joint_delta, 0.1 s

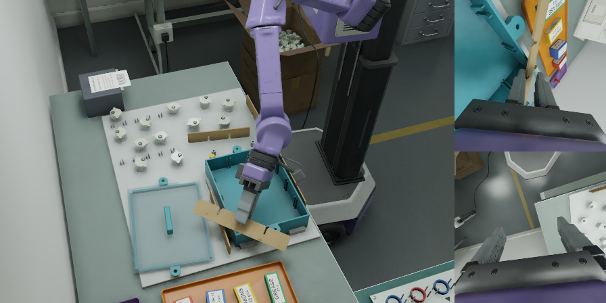R joints 156 28 54 126 -17 -79 90, 330 -75 274, 0 0 -100, 0 100 0, 94. L joints 120 4 -44 108 -34 28 -32, 460 624 84, 44 56 -71, 44 55 71, 20. Torso joints 719. Base. Camera 646 1285 1036, -15 -67 -73, -98 20 1

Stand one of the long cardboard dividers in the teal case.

L515507499496488488503500 B500500500
